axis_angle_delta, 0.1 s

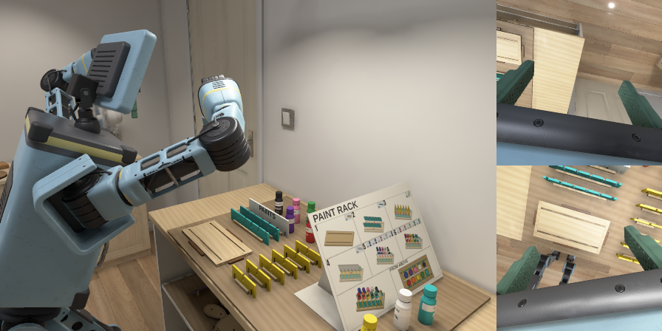R 494 -110 360, 22 11 -97, 48 -87 1, 110. L 303 309 445, 0 0 -100, 0 100 0, 110. Base. Camera -30 -1060 651, 51 80 -30, 84 -54 -1

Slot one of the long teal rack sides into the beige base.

right position: 0.0 -0.1 0.0; rotation: 0.99 -0.15 0.01 0.1
left position: 0.0 0.0 0.0
base: -0.1 0.6 0.2
